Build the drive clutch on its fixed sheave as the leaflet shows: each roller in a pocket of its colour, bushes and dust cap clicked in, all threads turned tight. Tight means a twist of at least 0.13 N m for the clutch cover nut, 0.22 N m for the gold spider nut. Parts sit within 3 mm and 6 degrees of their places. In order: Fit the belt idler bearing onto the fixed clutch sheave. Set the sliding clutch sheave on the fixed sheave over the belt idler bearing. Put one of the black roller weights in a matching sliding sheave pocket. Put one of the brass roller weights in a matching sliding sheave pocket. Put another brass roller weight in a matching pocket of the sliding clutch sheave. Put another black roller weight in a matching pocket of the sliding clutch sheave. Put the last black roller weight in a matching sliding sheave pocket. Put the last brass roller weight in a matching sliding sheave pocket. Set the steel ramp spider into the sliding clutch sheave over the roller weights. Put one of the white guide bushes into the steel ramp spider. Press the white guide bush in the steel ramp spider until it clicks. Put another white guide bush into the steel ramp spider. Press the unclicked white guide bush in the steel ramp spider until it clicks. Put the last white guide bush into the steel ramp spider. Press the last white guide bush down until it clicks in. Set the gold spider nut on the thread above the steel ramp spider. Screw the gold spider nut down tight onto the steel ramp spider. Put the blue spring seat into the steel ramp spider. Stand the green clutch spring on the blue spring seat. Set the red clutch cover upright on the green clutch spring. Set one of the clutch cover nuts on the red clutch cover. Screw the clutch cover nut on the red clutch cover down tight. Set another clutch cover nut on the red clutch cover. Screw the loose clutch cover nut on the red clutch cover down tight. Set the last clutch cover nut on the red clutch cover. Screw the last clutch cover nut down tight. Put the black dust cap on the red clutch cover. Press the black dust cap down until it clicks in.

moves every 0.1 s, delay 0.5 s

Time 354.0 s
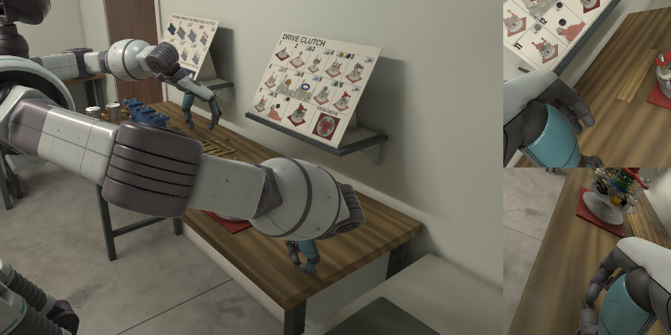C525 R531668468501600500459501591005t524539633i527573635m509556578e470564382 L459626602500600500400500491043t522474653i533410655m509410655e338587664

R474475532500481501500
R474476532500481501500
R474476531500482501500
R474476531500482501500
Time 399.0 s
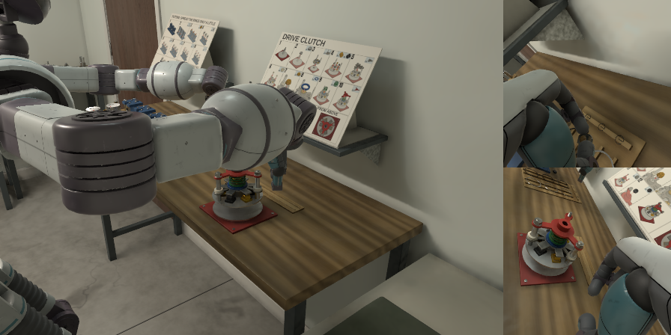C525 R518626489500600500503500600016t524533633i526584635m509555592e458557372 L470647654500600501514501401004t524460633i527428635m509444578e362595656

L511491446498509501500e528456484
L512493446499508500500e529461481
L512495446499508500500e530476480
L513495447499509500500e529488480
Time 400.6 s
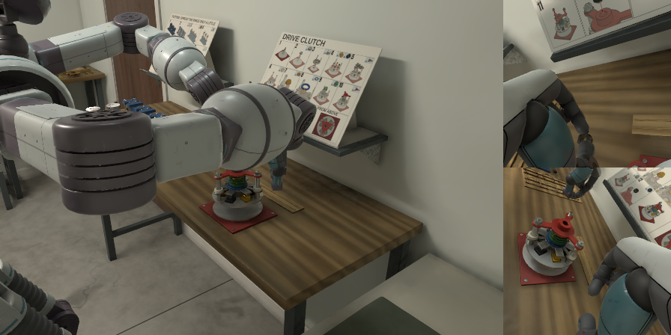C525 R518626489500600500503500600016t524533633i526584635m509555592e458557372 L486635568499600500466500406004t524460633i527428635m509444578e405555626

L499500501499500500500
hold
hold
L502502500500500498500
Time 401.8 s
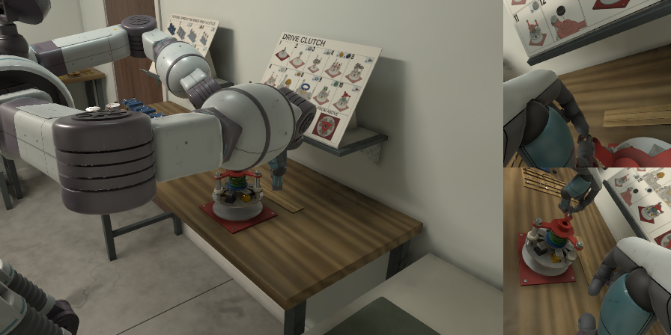C525 R518626489500600500503500600016t524533633i526584635m509555592e458557372 L490638557503600501460502408004t524460633i527428635m509444578e410557621

L500505500
L500506500500509500500
L500504500500525500500e484494518
L499500500500537500500e474490528
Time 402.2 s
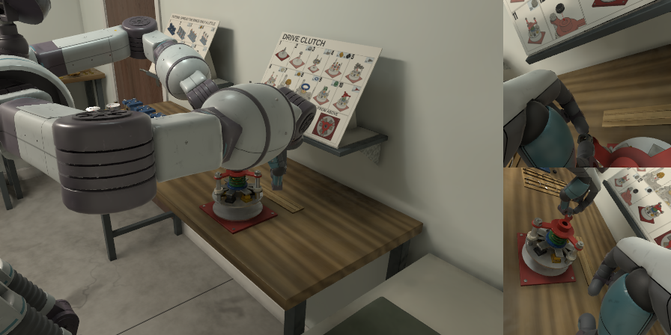C525 R518625489500600500503500600016t524533633i526584635m509555592e458557372 L490638557503600501460502408004t524460633i527428635m509444578e410557621

L498501501500541500500
L498501501499542500500e466497534
L499501501499543500500
L499501500499543500500e467500529
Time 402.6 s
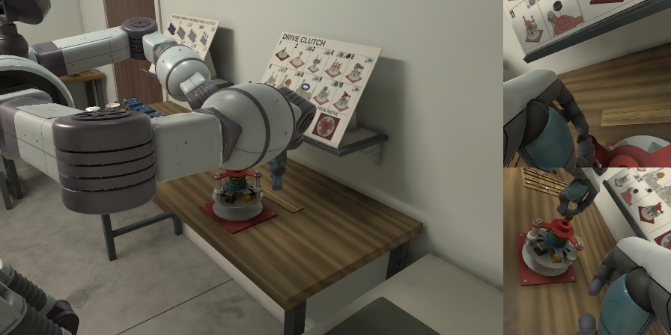C525 R518626489500600500503500600016t524533633i526584635m509555592e458557372 L490640557503600501453502412004t524460633i527427635m509444578e408557624

L498501500499543500500e469499525
L498501501498541500500
L498502501498538500500e480492513
L498502501498533500500e488484505
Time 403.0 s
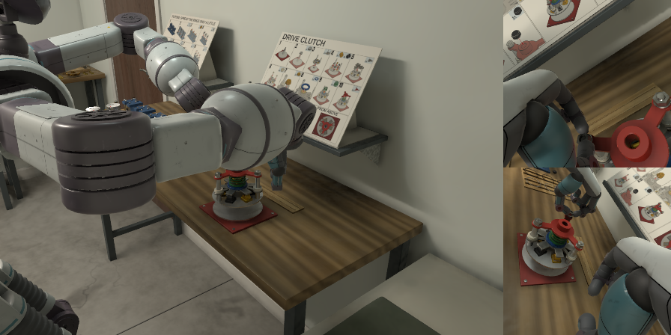C525 R518626489500600500503500600016t524533633i526584635m509555592e458557372 L490640557503600500409502459004t525460633i527427635m509444578e396554635

L499501501499520500500
Lt499498500i501506498
hold
hold
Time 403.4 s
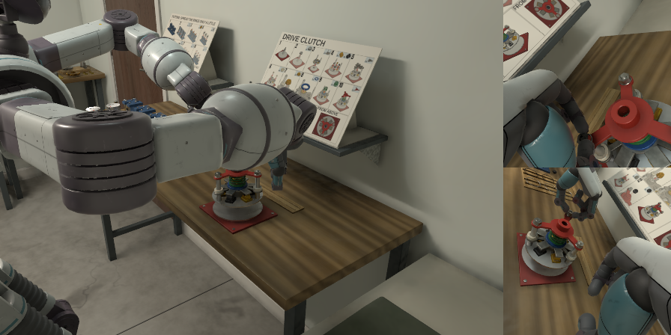C525 R518626489500600500503500600016t524533633i526584635m509555592e458557372 L490640557502600498401502515003t525459633i527426635m509444578e386552643

Lt500498499
hold
L499501501500500501500t500499499i501504498
L499499501501500502500t500499500i500501500
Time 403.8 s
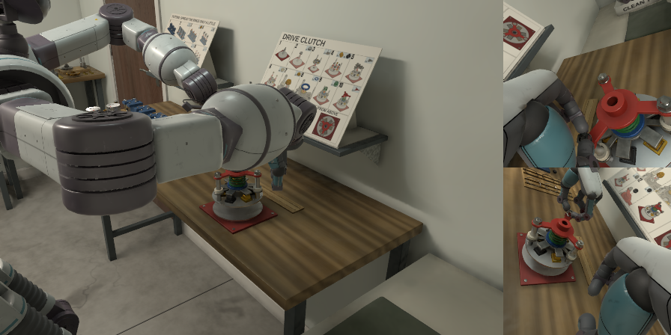C525 R518626489500600500503500600016t524533633i526584635m509555592e458557372 L490640557502600498405502532003t525459633i527426635m509444578e385549643

L499497501502500502500t500501500i500499500
L499496501
L499496501t500502500i500499499
L500496500t500502500
L501496500t500504500i499497499
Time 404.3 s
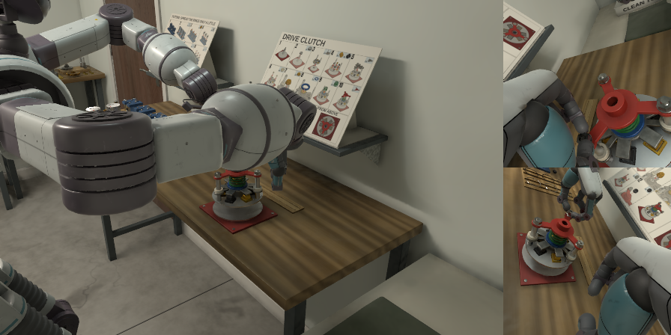C525 R518626489500600500503500600016t524533633i526584635m509555592e458557372 L490639557500600498405501532004t524459633i527426635m509444578e385548642

L502497499t500507501i499492500m500501505
L502497499t500510500i499490500m500502509
L503497499t500511500i499489500m500501510
L503497499t500511503i499490502m500501509
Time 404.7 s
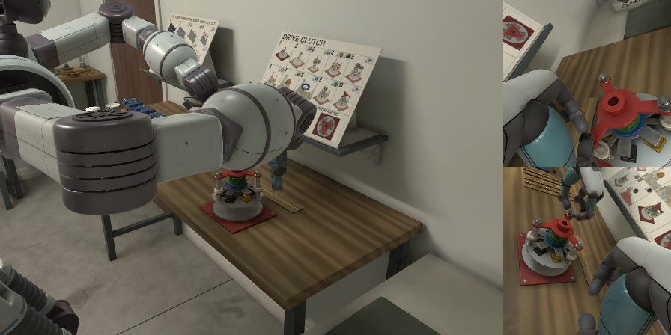C525 R518626489500600500503500600016t524533633i526584635m509555592e458557372 L489638557500600499405500532006t524460633i527424635m509444578e385547642

L503498499t497511509i497489507
L504498499t497511514i497489512m500500503
L505499499t498510515i497489516m500500502
L505500498t501507511i499497511
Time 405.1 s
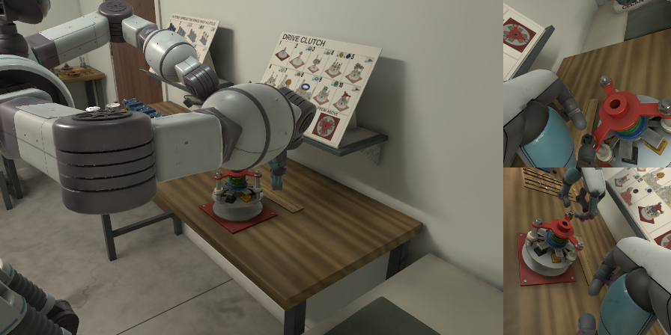C525 R518626489500600500503500600016t524533633i526584635m509555592e458557372 L490637557500600499405500532017t524469633i526415635m509446585e386546641

L505501498i499497506
L505500498i500499502
L505500498t501500501
L505500498t500501500
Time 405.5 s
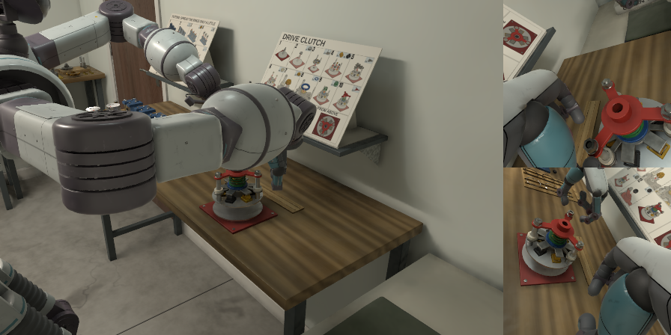C525 R518625489500600500503500600016t524533633i526584635m509555592e458557372 L492636557500600499405500532042t521484647i522399648m509446592e387546640

L506500498t498501500
L507500499
L510500502e505497495
L513500505e506499495
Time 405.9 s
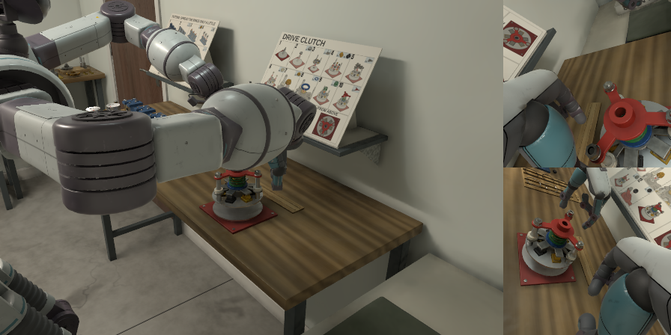C525 R518626489500600500503500600016t524533633i526584635m509555592e458557372 L494636556499600499405500532046t523487653i521396654m509446593e388546639

L515499504
L513501500
L512499496t501497500
L510500493t502496500
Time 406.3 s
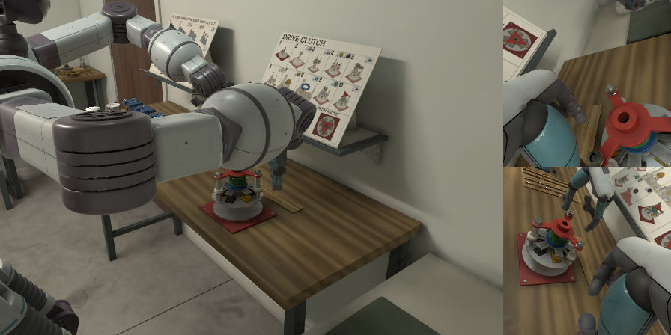C525 R518626489500600500503500600016t524533633i526584635m509555592e458557372 L497636556499600499405500532047t521488653i521395655m509446593e390547638

L508500491t503495500
L504500489t504495501
L500500488t506496501
L496500488
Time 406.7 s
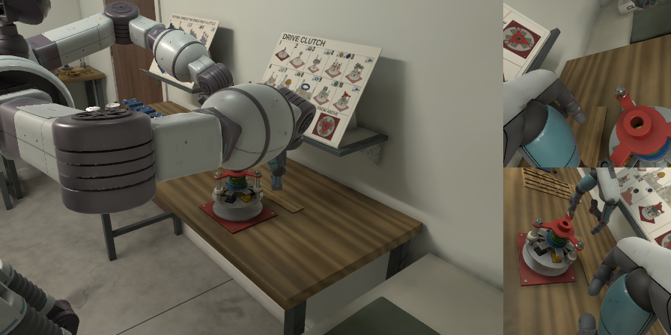C525 R518625490500600500503500600016t524533633i526584635m509555592e458557372 L502636557499600499405500532050t519491653i521395655m509446593e393547636

L493500489t509500501
L490500492t508503500e499494499
L488500497t505506500
L488500502t502507500
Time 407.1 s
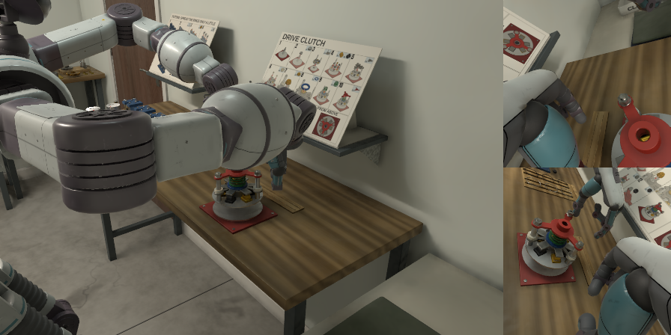C525 R518626489500600500503500600016t524533633i526584635m509555592e458557372 L504636554499600499405500532046t517487653i521395655m509446593e396548634

L489501505t499509500
L492501509t498510500
L495501511t495509499
L499501512t493507499
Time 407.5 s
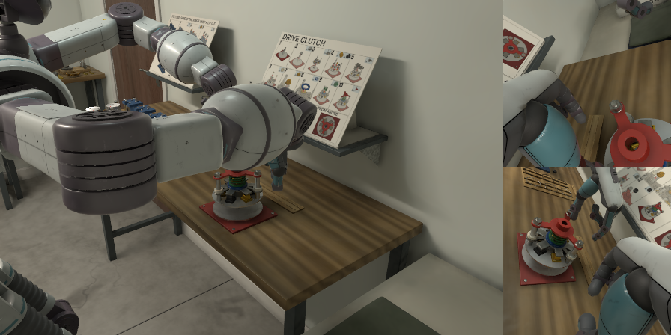C525 R518626489500600500503500600016t524533633i526584635m509555592e457557372 L502635550500600499405500532040t526481653i521395655m509446593e395546633

L503500511t492504499
L506500510t492500500
L509500507t493496500
L511500503t495494500
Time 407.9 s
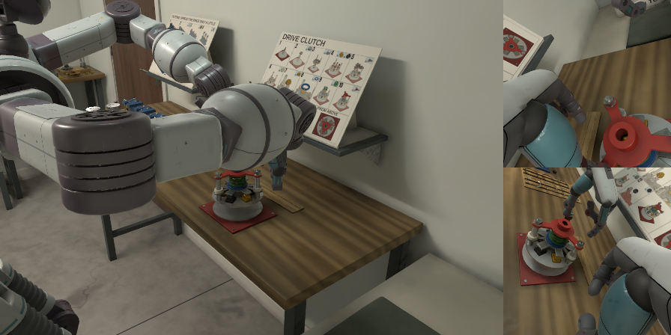C525 R518626489500600500503500600016t524533633i526584635m509555592e458557372 L499636552500600499405500531046t529488654i521395655m509446593e392546636

L511500498t498494500
L509500495t500494500e507497493
L506500492t502494501e508497492
L503500490t504496501
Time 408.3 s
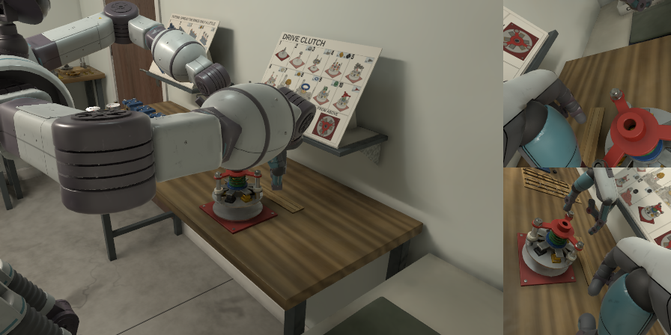C525 R518625489500600500503500600016t524533633i526584635m509555592e458557372 L500636556500600499405500532053t520495653i521395655m509446593e392547637

L500501490t505497501
L497500490t506499501
L493500491t507501501
L490500492t507504500
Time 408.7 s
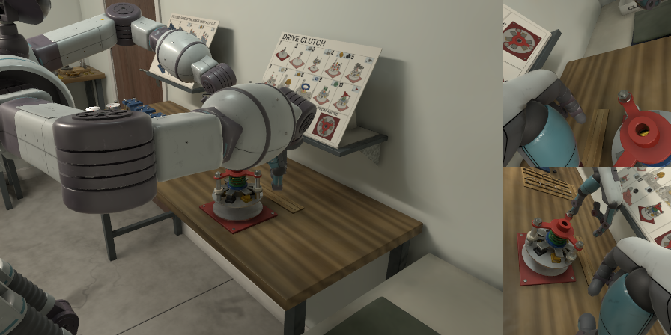C525 R518626489500600500503500600016t524533633i526584635m509555592e458557372 L504636555499600499405500532048t516489652i521395655m509446593e395547634

L488500496t506507500
L488501501t505509500
L489501506t502511500
L491500510t499511500
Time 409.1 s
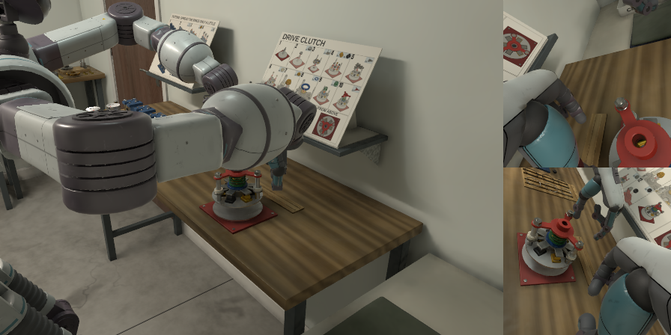C525 R518626489500600500503500600016t524533633i526584635m509555592e458557372 L504636552499600499405500532041t517482653i521395655m509446593e396547633

L495500512t496509499e492497506
L499501512t495504499
L504501510t494501499
L506501509t494498500
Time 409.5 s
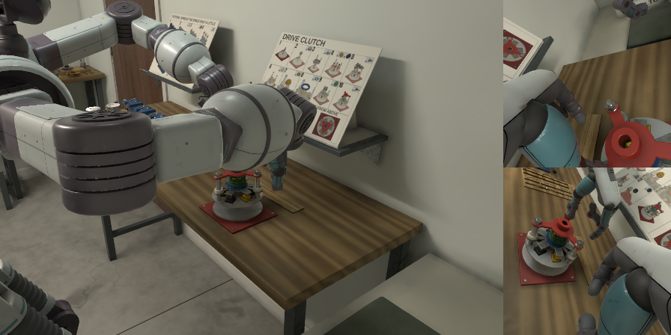C525 R518626489500600500503500600016t524533633i526584635m509555592e458557372 L500636550500600499405500532044t528485653i521395655m509446593e394547635

L509500506t496496500
L511500503t496494500
L511500498t498492501
L509500495t500493501
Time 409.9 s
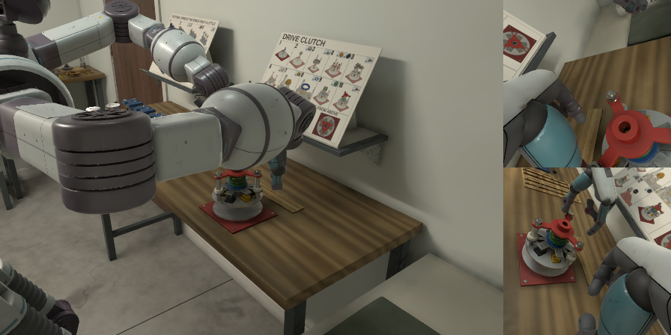C525 R518625489500600500503500600016t524533633i526584635m509555592e458557372 L499636555500600499405500532054t524495653i521395655m509446593e392546637

L507499492t502494501
L504500489t504495500
L500500489t505498500e505495494
L496500490t506500500
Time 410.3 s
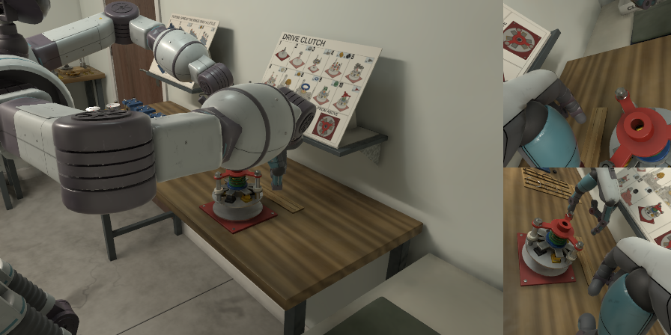C525 R518625489500600500503500600016t524533633i526584635m509555592e458557372 L502636556499600499405500532052t518493652i521395655m509446593e393547636

L493500491t506503501
L490500493t506505501
L488500497t505507501
L488500501t503509500
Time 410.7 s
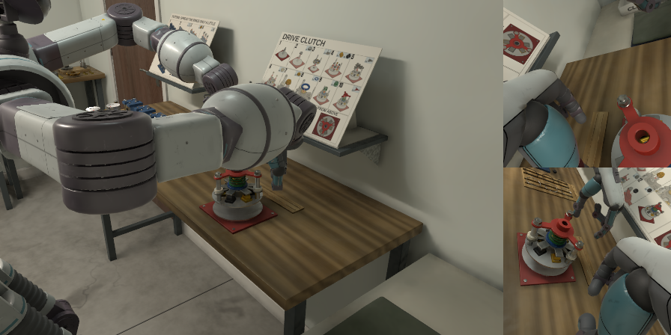C525 R518626489500600500503500600016t524533633i526584635m509555592e458557372 L505636553499600499405500532043t517485653i521395655m509446593e396547633

L489501505t501511500
L491501509t498511500
L495501512t495509499
L499501513t494507499
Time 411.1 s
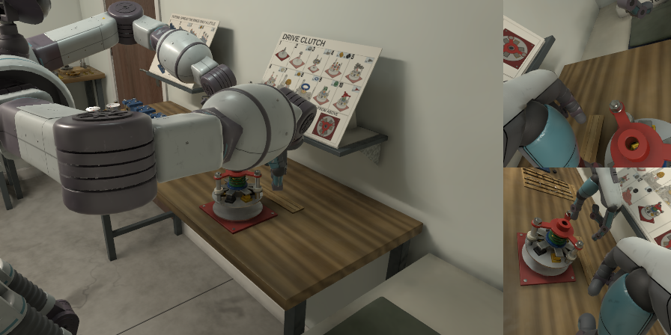C525 R518626489500600500503500600016t524533633i526584635m509555592e458557372 L502635550500600499405500532039t524480653i521395655m509446593e395546633

L503500512t493503499
L506500510
L509500506t497497500e503499497
L510500502t498495500
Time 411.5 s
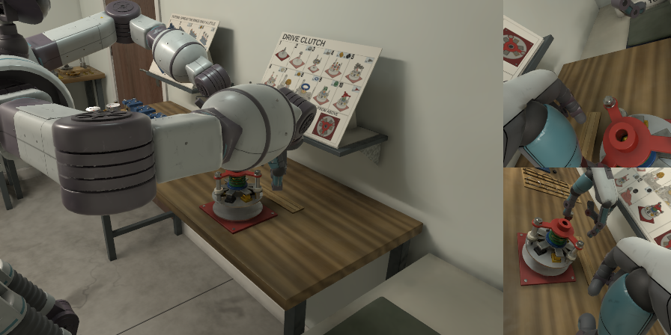C525 R518625489500600500503500600016t524533633i526584635m509555592e458557372 L498636552500600499405500532048t528489654i521395655m509446593e392546636

L510500498t500494501
L508502496t501494501
Lt503493501
L502500497t504493501
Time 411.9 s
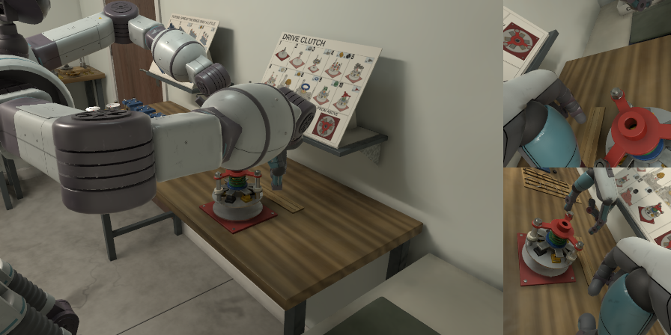C525 R518625490500600500503500600016t524533633i526584635m509555592e458557372 L500636556500600499405500532054t521495653i521395655m509446593e392547637

Lt505494500
Lt505495500
Lt506496500
L500500498
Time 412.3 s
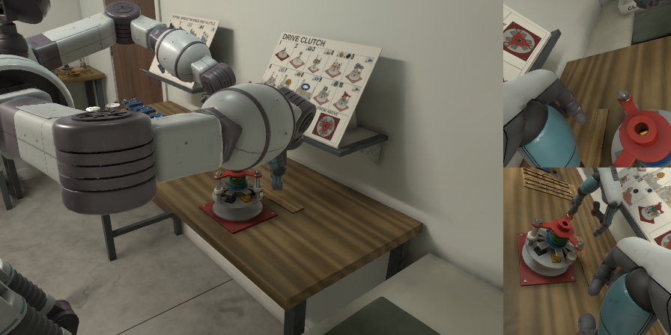C525 R518626489500600500503500600016t524533633i526584635m509555592e458557372 L503636556499600499405500532050t518491653i521395655m509446593e394547635

L502500494t505499500
L502500491t505501500
L499500489
L496500489t505504501
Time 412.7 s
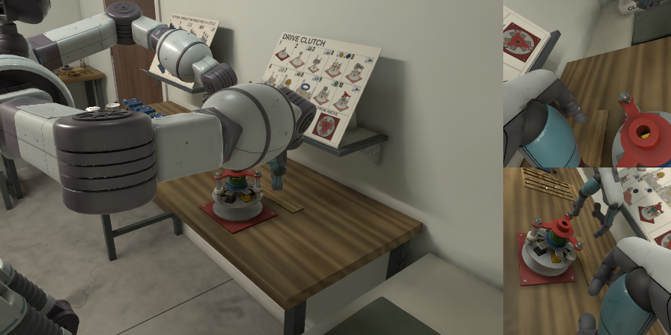C525 R518626489500600500503500600016t524533633i526584635m509555592e458557372 L504636555500600499405500532045t519486653i521395655m509446593e394547635

L492499490t505505501
L490499493t503507501
L488500497e496494502
L488501502t500509500
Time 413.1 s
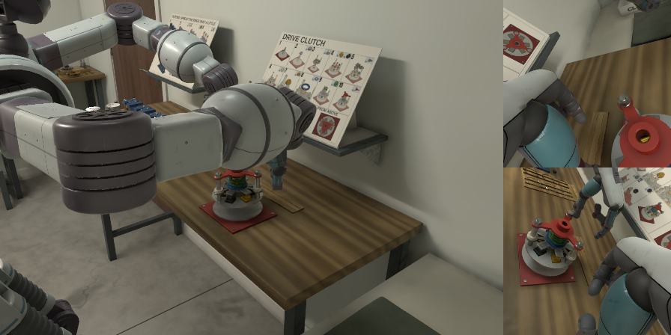C525 R518626489500600500503500600016t524533633i526584635m509555592e458557372 L505636554500600499405500532042t520484653i521395655m509446593e396547634

L489500506t499511499
L492500509t497510499
L496500512t496508499
L499501512
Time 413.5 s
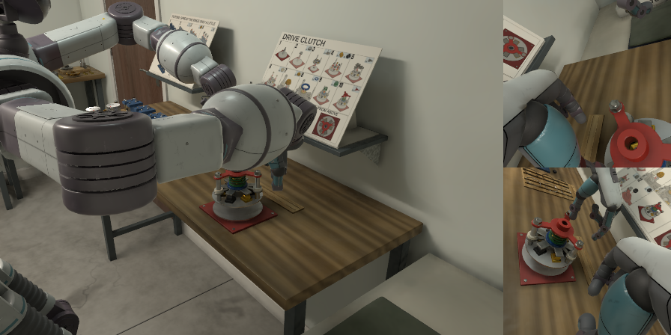C525 R518626489500600500503500600016t524533633i526584635m509555592e458557371 L502636550500600499405500532040t525482654i521395655m509446593e395546633

L503501510t497501500
L507501508t497498500
L509500505t498496500
L510500502t499494500
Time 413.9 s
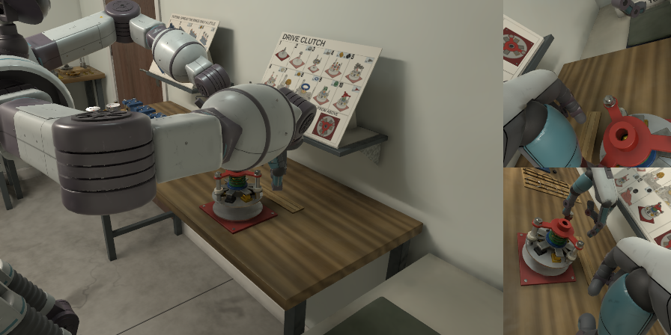C525 R518625489500600500503500600016t524533633i526584635m509555592e458557372 L498635552500600499405500531051t527492653i521395655m509446593e392546636

L510500498t499493501
L510500494t500491501e508497492
L508500491t501490501e509497491
L505500488t504490501
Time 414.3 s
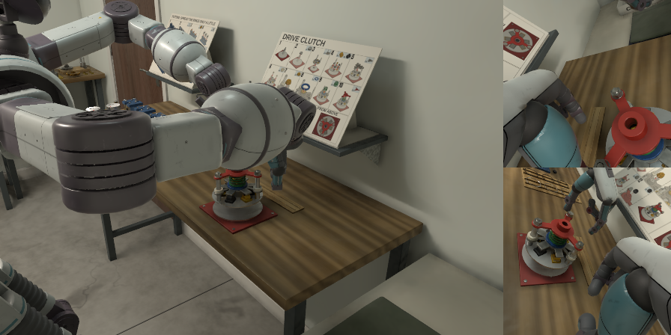C525 R518626489500600500503500600016t524533633i526584635m509555592e458557372 L500636556499600499405500532055t522496653i521395655m509446593e392547637

L500501488t505492500
L496500488t506495500
L492500490t506500500
L490499493t505503501
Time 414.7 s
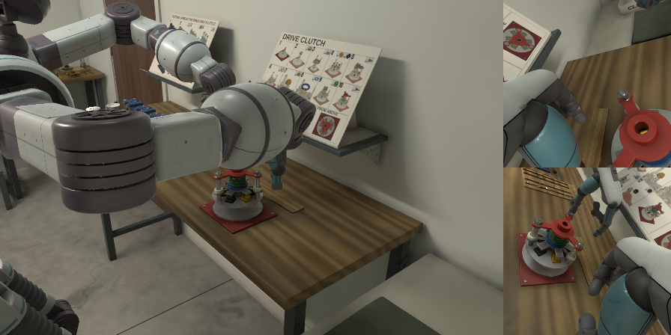C525 R518625490500600500503500600016t524533633i526584635m509555592e458557372 L503636556499600499405500532052t518493653i521395655m509446593e395546634

L490499498t502505500
L490500502t500507500
L490501506t498509500
L492500509t497510500
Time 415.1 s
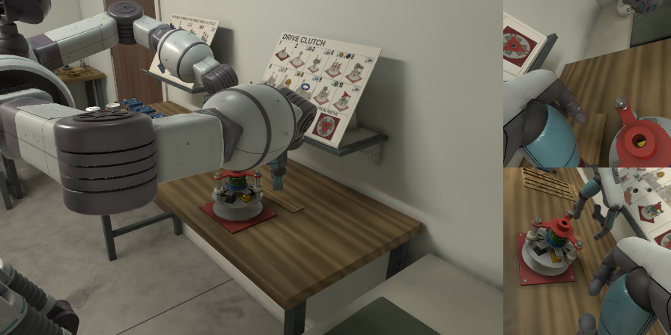C525 R518626489500600500503500600016t524533633i526584635m509555592e458557372 L504636551499600499405500532040t521482653i521395655m509446593e396546633

L495500512t495510500
L499501513t493510500e495499504
L504502512e497498502
L508501510t494502499
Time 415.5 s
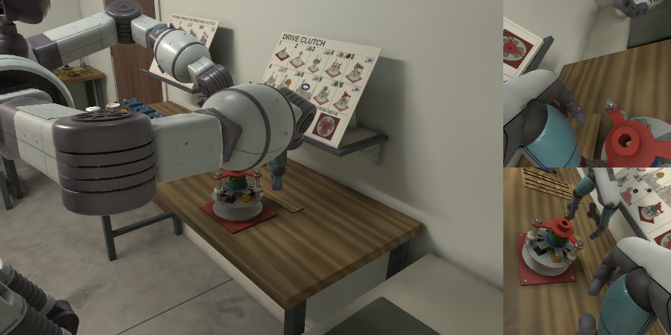C525 R518626489500600500503500600016t524533633i526584635m509555592e458557372 L500636550500600499405500532041t526482653i521395655m509446593e394546635

L510501506t497499499
L510500502t499497500
L509500497t500495500
L508500494t501495501
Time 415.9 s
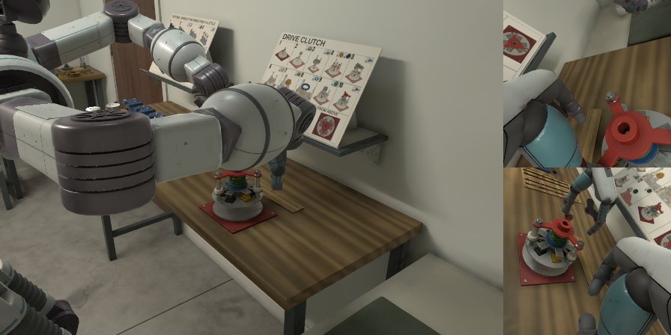C525 R518625489500600500503500600016t524533633i526584635m509555592e458557372 L498635554500600499405500531052t525494653i521395655m509446593e392545636

L507501491t502494501
L504501490t504493501
L501501488t506492501
L497500488t508493501
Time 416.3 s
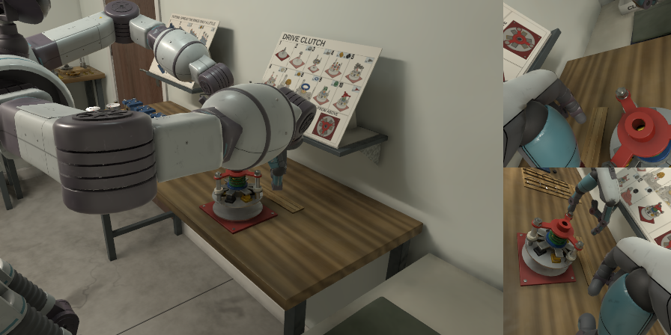C525 R518626489500600500503500600016t524533633i526584635m509555592e458557372 L502636556499600499405500532053t519494653i521395655m509446593e393546635

L493500489t509497500
L489499492t510502500e498494500
L488499497t506505500
L489500502t503507500
